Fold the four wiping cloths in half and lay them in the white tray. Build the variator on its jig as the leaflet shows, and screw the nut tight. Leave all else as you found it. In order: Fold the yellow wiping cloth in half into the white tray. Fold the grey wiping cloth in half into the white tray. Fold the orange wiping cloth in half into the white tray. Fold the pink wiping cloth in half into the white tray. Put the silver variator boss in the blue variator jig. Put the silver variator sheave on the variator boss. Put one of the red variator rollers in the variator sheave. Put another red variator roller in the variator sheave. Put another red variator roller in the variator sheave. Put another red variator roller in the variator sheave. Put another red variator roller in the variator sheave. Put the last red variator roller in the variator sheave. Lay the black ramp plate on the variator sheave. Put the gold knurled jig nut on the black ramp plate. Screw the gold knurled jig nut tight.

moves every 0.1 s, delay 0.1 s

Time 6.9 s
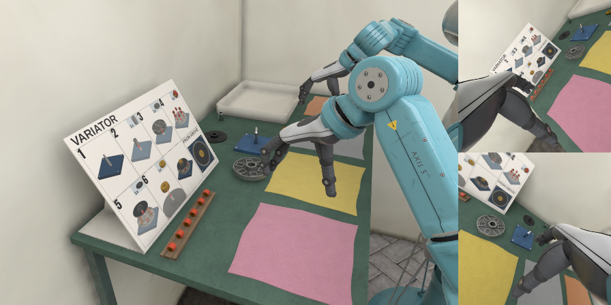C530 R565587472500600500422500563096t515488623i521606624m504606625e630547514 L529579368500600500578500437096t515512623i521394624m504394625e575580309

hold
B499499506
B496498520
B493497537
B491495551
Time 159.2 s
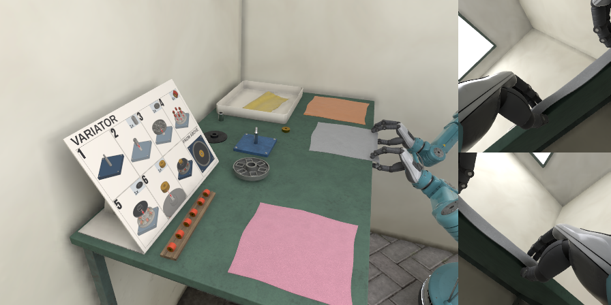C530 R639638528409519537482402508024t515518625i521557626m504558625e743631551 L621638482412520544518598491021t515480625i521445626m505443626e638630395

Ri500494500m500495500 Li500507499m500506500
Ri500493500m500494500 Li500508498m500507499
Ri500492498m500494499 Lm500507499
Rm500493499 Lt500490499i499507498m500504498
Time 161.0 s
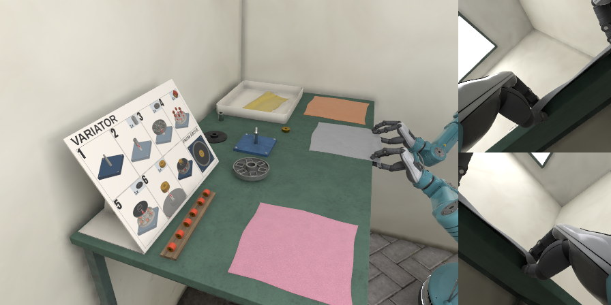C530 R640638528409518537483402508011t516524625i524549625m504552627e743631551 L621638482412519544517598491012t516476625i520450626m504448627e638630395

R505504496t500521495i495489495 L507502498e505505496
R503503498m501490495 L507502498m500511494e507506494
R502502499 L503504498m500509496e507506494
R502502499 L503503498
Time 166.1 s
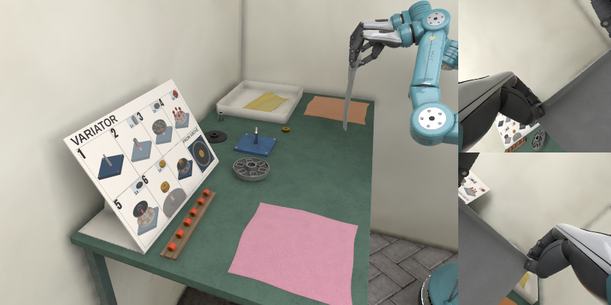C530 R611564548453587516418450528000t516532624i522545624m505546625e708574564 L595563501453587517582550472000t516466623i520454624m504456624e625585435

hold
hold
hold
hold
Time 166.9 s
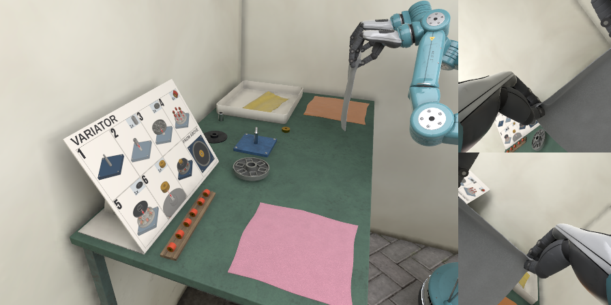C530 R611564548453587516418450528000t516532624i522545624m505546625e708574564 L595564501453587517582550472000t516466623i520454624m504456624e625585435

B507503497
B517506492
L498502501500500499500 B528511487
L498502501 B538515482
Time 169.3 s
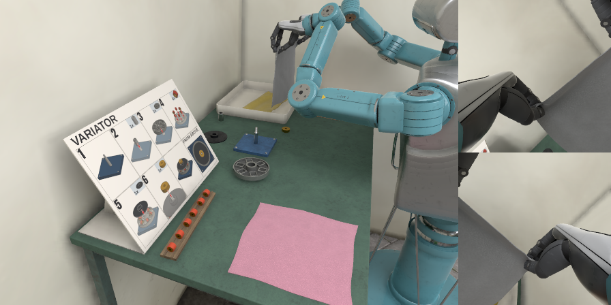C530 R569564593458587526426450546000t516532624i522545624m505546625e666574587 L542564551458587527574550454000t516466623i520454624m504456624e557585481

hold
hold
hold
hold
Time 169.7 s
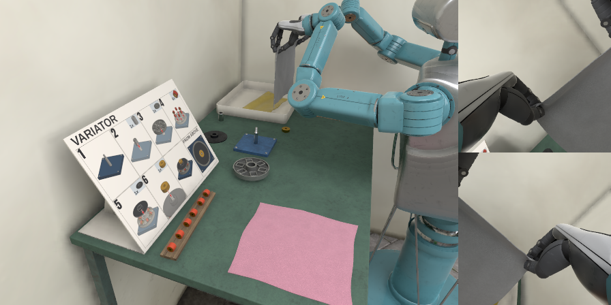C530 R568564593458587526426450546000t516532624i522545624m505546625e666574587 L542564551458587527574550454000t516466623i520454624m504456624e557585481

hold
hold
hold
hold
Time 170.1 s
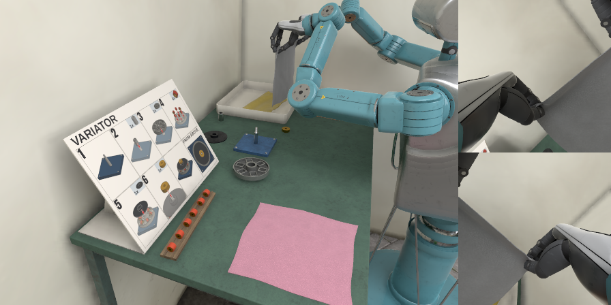C530 R568564593458587526426450546000t516532624i522545624m505546625e666574587 L542564551458587527574550454000t516466623i520454624m504456624e557585481

hold
hold
hold
hold
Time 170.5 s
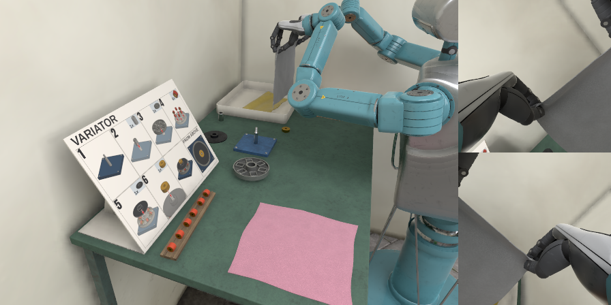C530 R568564593458587526426450546000t516532624i522545624m505546625e666574587 L542564551458587527574550454000t516466623i520454624m504456624e557585481

hold
hold
hold
hold
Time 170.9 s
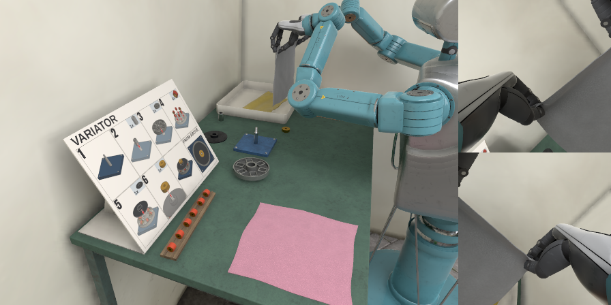C530 R568564593458587526426450546000t516532624i522545624m505546625e666574587 L542564551458587527574550454000t516466623i520454624m504456624e557585481

hold
hold
hold
hold
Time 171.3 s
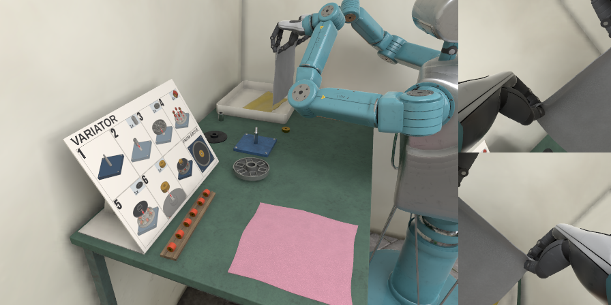C530 R568564593458587526426450546000t516532624i522545624m505546625e666574587 L542564551458587527574550454000t516466623i520454624m504456624e557585481

hold
hold
R500500503 L500500503
R499500507 L500500507
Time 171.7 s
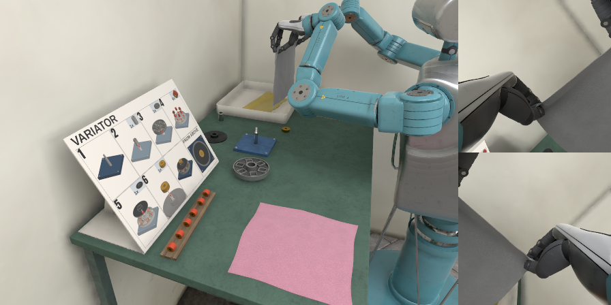C530 R568564593458587526426450546000t516532624i522545624m505546625e666574587 L542564551458587527574550454000t516466623i520454624m504456624e557585481

R499501512 L500501511
R499501515 L499501514500499500500
R498502518500499500500 L499502517
R498503519500499499500 L499503518
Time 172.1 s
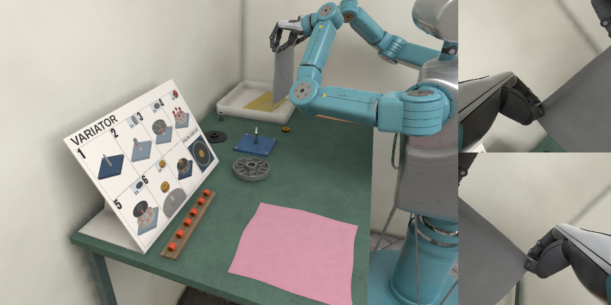C530 R568564598458587526426450546000t516532624i522545624m505546625e667574588 L542564555458587526574549454000t516466623i520454624m504456624e559584483

R498504519 L499503518499499499500e505491506
R499504517 L499504517e502487504
R499505516499499500500 L500505515e501490502
R498505514499499499500 L500506513e502493502
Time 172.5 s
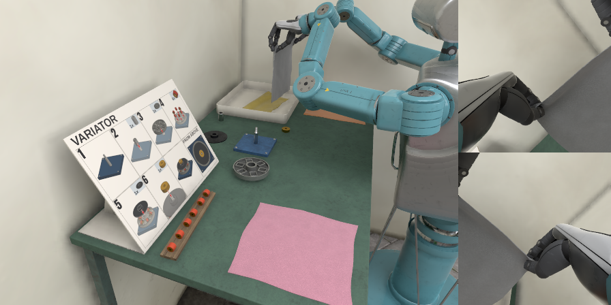C530 R567566606459587526425451545000t516532624i522545624m505546625e667574588 L542565563459588525575548455000t516466623i520454624m504456624e561580486

R499506512 L499506511500500499500e502494502
R499507510 L499507509e502495503
R499508508500500499500 L499508508499500499500e501497501
R498507506499500499500 L499507506e500497500
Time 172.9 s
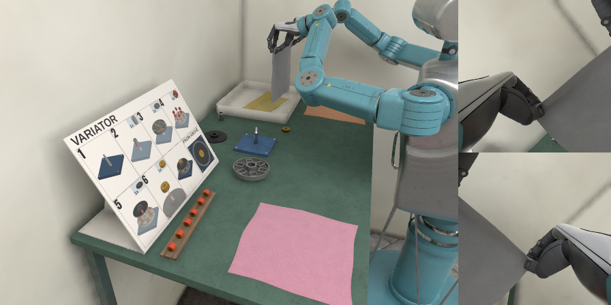C530 R567568611459588524424452545000t516532624i522545624m505546625e668575588 L541568568459588524576547455000t516466623i520454624m504456624e562578486

R498507504499500499500 L499507504500500499500e498498498
R499509502 L498509502e497500498
R499511501500500499500 L498511501499500499500e498503498
R499513501499500499500 L499513501499500498500
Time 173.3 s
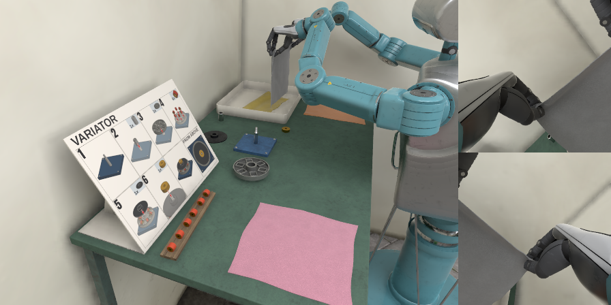C530 R566572613460589523424454546000t516532624i522545624m505546625e667576588 L541572570460589524576546455000t516466623i520454624m504456624e562577486

R499513501499500499500 L499513500
R499513501499500498500 L499513500500500499500
R500510500 L499510500499500499500
R500507500 L500507500
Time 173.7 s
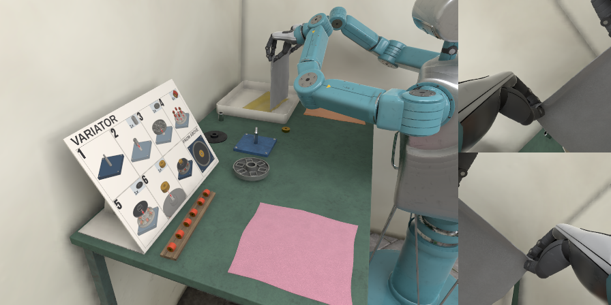C530 R566577613462590522423456546000t516532624i522545624m505546625e668579588 L541577570462590523577544454000t516466623i520454624m504456624e561580485

hold
L500501500
R500500500
hold
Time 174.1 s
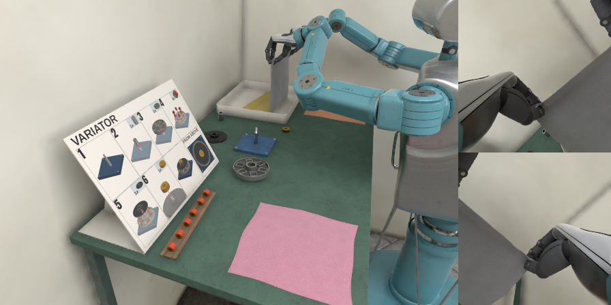C530 R566579613463590522423457546000t516532624i522545624m505546625e668579588 L541579570463590522577544454000t516466623i520454624m504456624e561581485

hold
hold
hold
R500502500 L499502500
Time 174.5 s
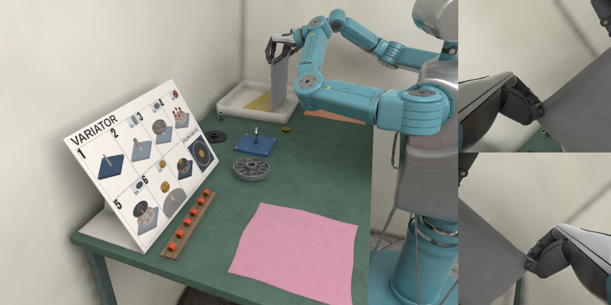C530 R566579613463590522423457546000t516532624i522545624m505546625e668580588 L541579570463590522577543454000t516466623i520454624m504456624e561581485

R499504501 L499505500
R497507502 L497508501
R496509502 L495509502
R494510503 L493509503
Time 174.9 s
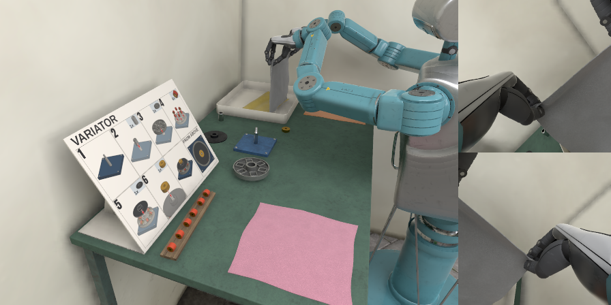C530 R566581614463590522423456546000t516532624i522545624m505546625e668580588 L540581570463590522577543454000t516466623i520454624m504456624e561582485

R491509505501500501500 L492509505501500501500
R490509505501500502500 L491509505501500502500
R490509505501500502500 L490509505501501502500
R491509505501500502500 L490510505502501502500
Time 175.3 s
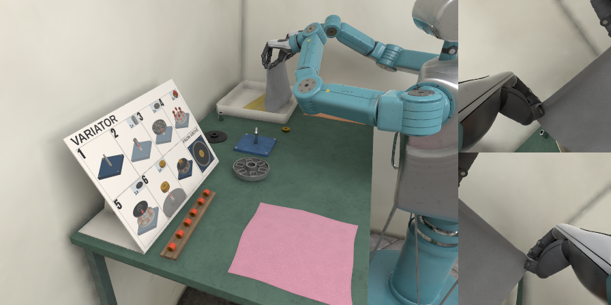C530 R562585615462589523423455546000t516532624i522545624m505546625e666582587 L537585572461589523577545454000t516466623i520454624m504456624e561584485

R492510505502500502500 L491510505502500502500
R492511505502500502500 L492511505501500502500
R492511505501500503500 L493511505501500502500
R492512505501500503500 L492511505501500502500
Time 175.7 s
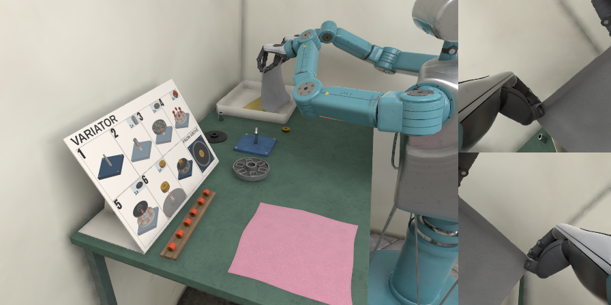C530 R558589618459588525424452545000t516532624i522545624m505546625e664585586 L533589575459588525575548455000t516466623i520454624m504456624e561587484

R492512505501500502500 L492511504501500502500
R492511504501500502500 L493511504502500503500
R492511504502500502500 L492512504502500503500
R493512505502500502500 L492512505501500502500
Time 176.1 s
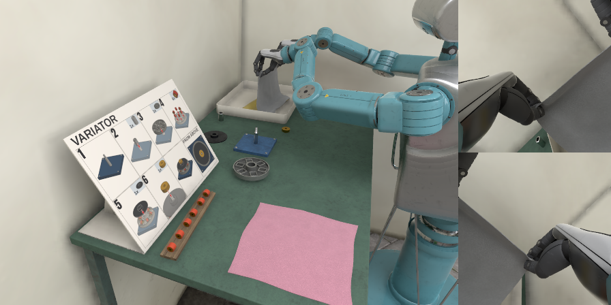C530 R555594620456586526426449544000t516532624i522545624m505546625e662588584 L529594577456586526574551456000t516466623i520454624m504456624e561589484

R492512505501500502500 L492511505501500502500
R491511505501500503500 L492511505502500502500
R491510505502500503500 L490511505502500503500
R490510506502500503500 L490511506501500503500
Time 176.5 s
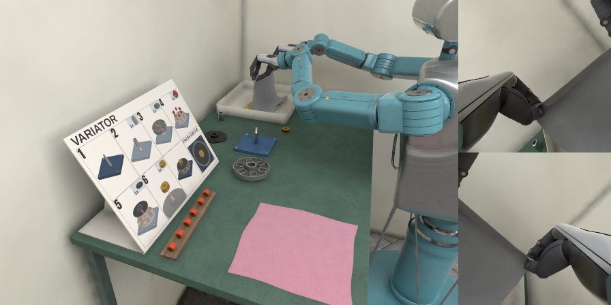C530 R551599622453584528428446543000t516532623i522545624m505546625e660590583 L526598579453584528572554457000t516466623i520454624m504456624e562591484

R489511506501500503500 L490510506501500503500
R490511506502500503500 L489510506502500503500
R490510506502500503500 L489510506502500503500
R490510506502500502500 L490511506502501502500e501499501
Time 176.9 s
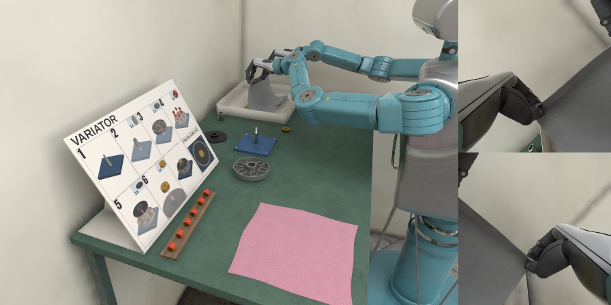C530 R547603625450581530430442541000t516532623i522545624m505546625e656592580 L521603582450581530570558459000t516466623i520454624m504456624e563593485

R490511505501500502500 L491511505502501502500e499497501
R491511505501500502500 L491510504501500502500e500497502
R493511504501500502500 L493511504501500502500e502498503
R496511503 L495511503e502499502
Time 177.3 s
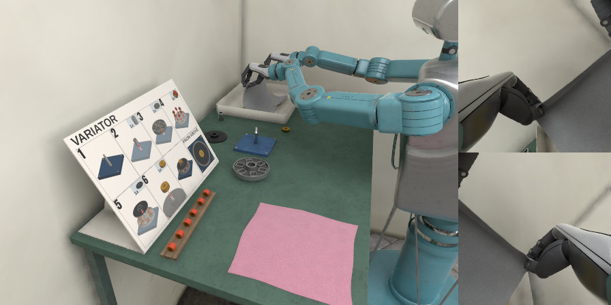C530 R542608627447579531432439540000t516532623i522545624m505546625e652593577 L517608584447579532568561460000t516466623i520454624m504457624e564592486

R498511501501501501500 L497511501e502500501
R500513501500501500500 L500513500e500500500
R501514499499500499500 L502514499499500499500e498499499
R504513498499500497500 L504512497498500497500e497499498
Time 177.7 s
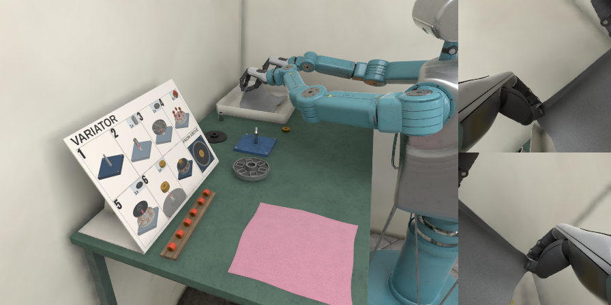C530 R541612628446578532433438540000t516532623i522545624m505546625e650594575 L516613585447578532567562460000t516466623i520454624m504457624e565592486

R506512497498500496500 L506511496498500496500e497500497
R508509495497500496500 L508510495498500496500e496502497
R510509495497500496500 L509509495497500496500
R511507495497500495500 L510508494497500495500
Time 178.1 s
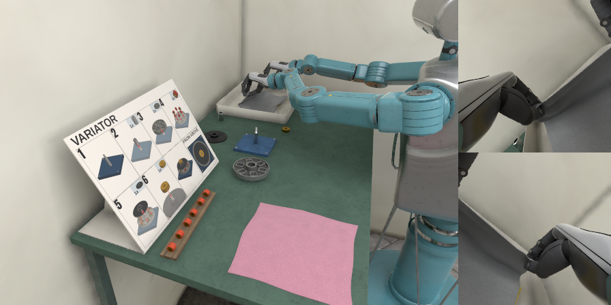C530 R544618626450582530430442542000t516532623i522545624m505546625e652596576 L518618583450581530570558458000t516466623i520454624m504456624e563592485

R511507494497500495500e510499507 L511506494497500495500
R510507493497500495500e510499507 L510507494497500494500
R510507494497500494500 L510508494497500494500
R509509495497499495500 L509509494497500495500
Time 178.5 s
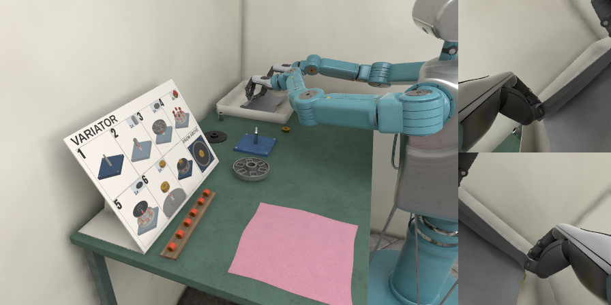C530 R548621624456586526426449544000t516532623i522545624m505546625e657597579 L523621581456586527574551456000t516466623i520454624m504456624e562593483

R509508496498499496500 L508508495497500496500
R507509496498500497500 L507509496498500497500
R505509497 L506509498499500498500
R503508498499500498500 L503508498499500499500
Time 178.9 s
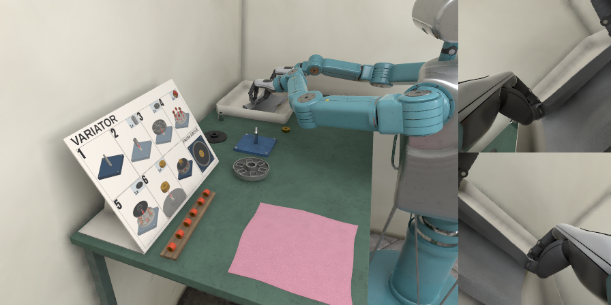C530 R552625621461589523423455546000t516532623i522545624m505546625e659598580 L527625578462589523577545454000t516466623i520454624m504456624e561595482

R503505499 L503505499499500499500
L501503499
R501501500
hold
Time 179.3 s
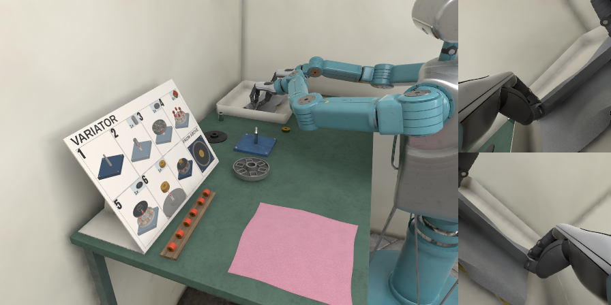C530 R553627621463590522422457546000t516532623i522545624m505546625e660599580 L528627578463590522577543454000t516466623i520454624m504456624e561596482

hold
hold
R498498501501500501500 L499497501501500501500
R497495502501500502500 L497494502501500502500
R495491503502500504500 L496491503502500503500
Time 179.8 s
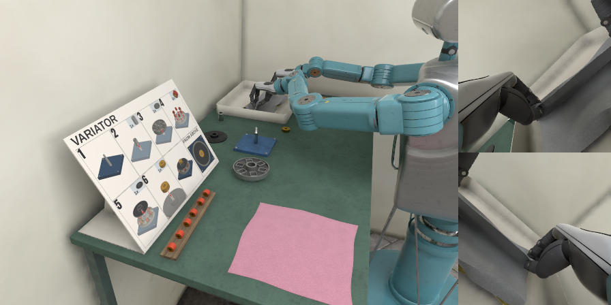C530 R553627621462590523423456546000t516532623i522545624m505546625e660599580 L527627578462590523577544454000t516466623i520454624m504456624e561596482

R495487504502500504500 L495488503502500504500
R495485503502500504500 L495485503502500505500
R495482503503500505500 L495482503502500505500
R496481502 L497481502502500503500
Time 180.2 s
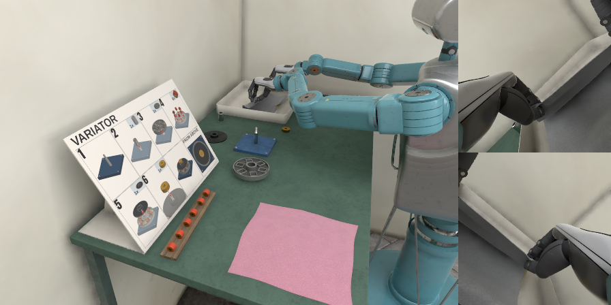C530 R551621622457587525426450544000t516532623i522545624m505546625e659598580 L525621579457587525574550456000t516466623i520454624m504456624e561595482

R498481501 L499481501e497489500
R501481499 L500481499500500501500
R503481499 L502480499
R504480499 L503480498
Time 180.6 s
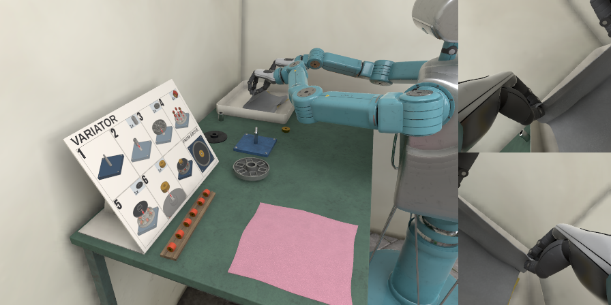C530 R550613623455585527427448544000t516532623i522545624m505546625e659596581 L525613580455585527573553456000t516466623i520454624m504456624e560591482

R504480498 L504480498
R504480497 L504480497
R505480497 L505481497
R505481497 L505481497
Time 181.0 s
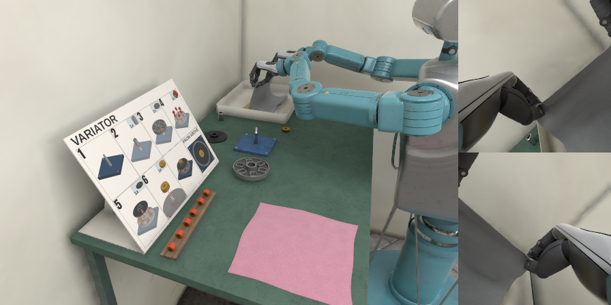C530 R552604622455585527427448543000t516532623i522545624m505546625e660593582 L526604579455585527573553456000t516466623i520454624m504456624e559587482

R506482497 L505482496500500499500
R507482496499500499500 L507482496500500498500
R508483496499500498500 L508482496499500498500e498488500
R509483495498500497500 L509482495498500498500e499486501
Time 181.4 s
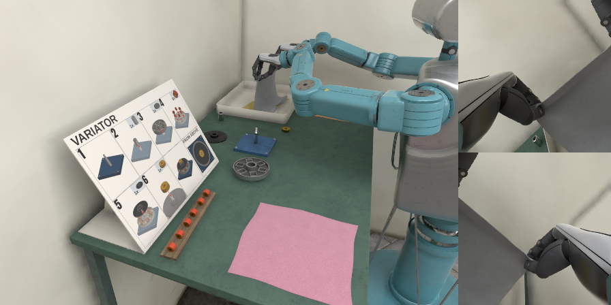C530 R555596620456586526426449544000t516532623i522545624m505546625e662590584 L529596577456586527574551456000t516466623i520454624m504456624e558584482

R509483495498500497500 L509484494498500497500
R510483494498500497500 L510484494498500496500
R510484494498500496500 L510484494497500496500
R510483495498500497500e505486504 L511483495498500497500
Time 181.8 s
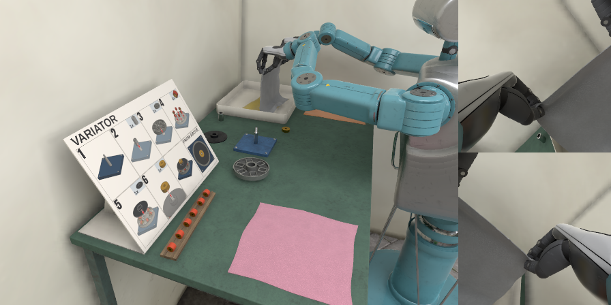C530 R559589617460588524424453545000t516532623i522545624m505546625e664586585 L533589574460589524576546455000t516466623i520454624m504456624e558579482

R510483494499500498500 L511483494499500498500
R511483494499500498500 L510483494499499498500
R510484494499500498500 L509484494
R510484495 L510484495499500499500
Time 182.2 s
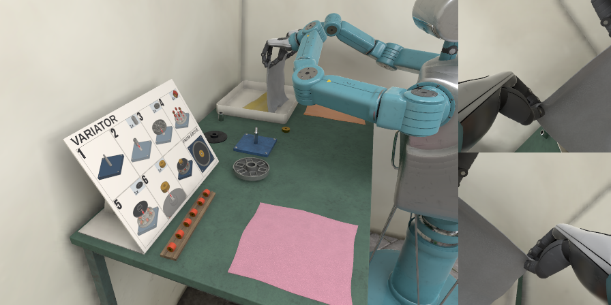C530 R563582615463590522423457546000t516532623i522545624m505546625e666581587 L538582572463590522578543454000t516466623i520454624m504456624e558575482

R510484494499500499500 L510484494499500499500
R510483494499500499500 L510484494499500499500
R510484494 L510484494499500499500
R510486495500500499500 L510485495
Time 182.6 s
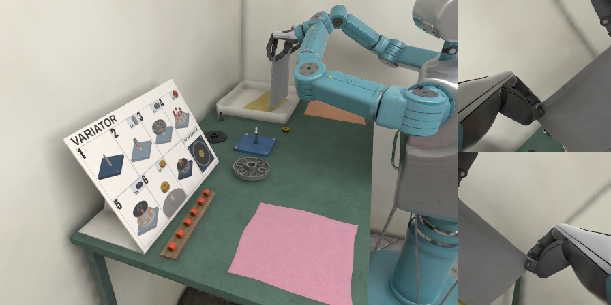C530 R568575612464591521422458547000t516532623i522545624m505546625e668577588 L542575569464591521578542454000t516466623i520454624m504456624e559572483

R509488496 L509488496
R506491497 L506491496
R504494497 L504494497
R502496498 L502497499
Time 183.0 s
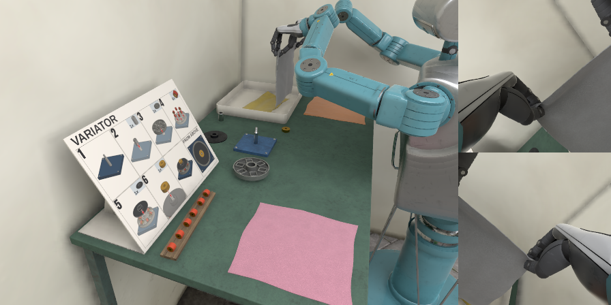C530 R571571610464591521422459547000t516532623i522545624m505546625e669575588 L545570567464591521578541454000t516466623i520454624m504456624e559569483

L501499500
hold
hold
hold
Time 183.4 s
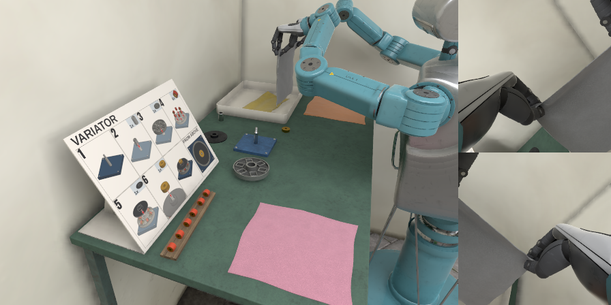C530 R571570610464591521422459547000t516532623i522545624m505546625e669575588 L546570567464591521578541454000t516466623i520454624m504456624e560569484

hold
hold
hold
hold
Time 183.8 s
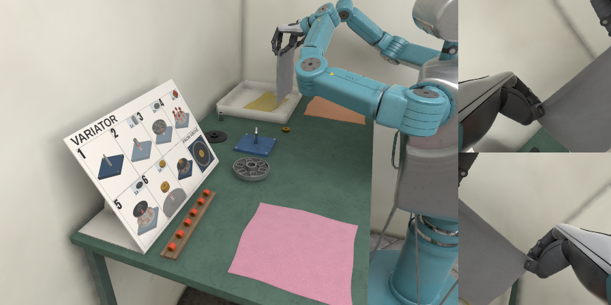C530 R571570610464591521422459547000t516532623i522545624m505546625e669575588 L546570567464591521578541454000t516466623i520454624m504456624e560569484

hold
hold
hold
hold
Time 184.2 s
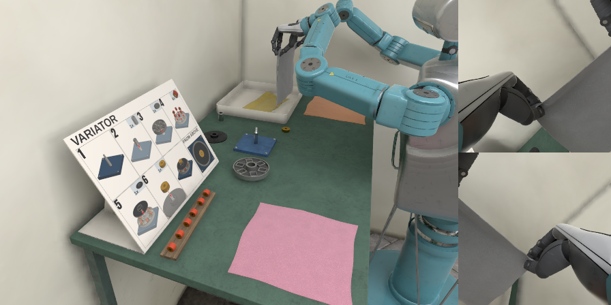C530 R571570610464591521422459547000t516532623i522545624m505546625e669575588 L546570567464591521578541454000t516466623i520454624m504456624e559569484

hold
hold
hold
hold
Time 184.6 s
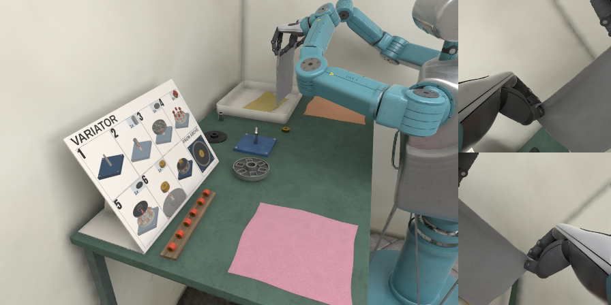C530 R571570610464591521422459547000t516532623i522545624m505546625e669575588 L546570567464591521578541454000t516466623i520454624m504456624e559569484

hold
hold
hold
hold
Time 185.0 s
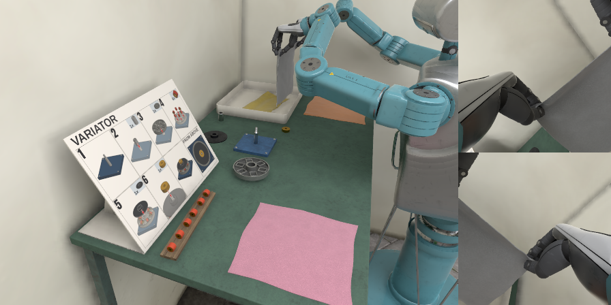C530 R571570610464591521422459547000t516532623i522545624m505546625e669575588 L546570567464591521578541454000t516466623i520454624m504456624e559569484

hold
hold
R500503501 L500502500
R500506501 L500505501e498500498
